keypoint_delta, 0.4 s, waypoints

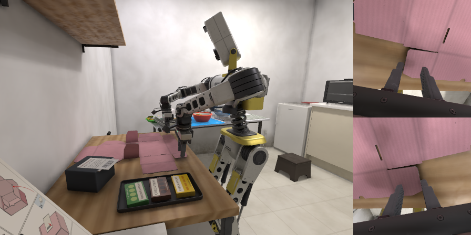R -62 315 1100, 5 98 -21, -23 21 95, 35. L 21 314 759, -5 98 21, -24 -21 95, 35. Base. Camera 1202, 0 20 98, 100 0 0

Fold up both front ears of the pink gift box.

R501512496503494489503500488 L498512505498495509498500510 B500500500
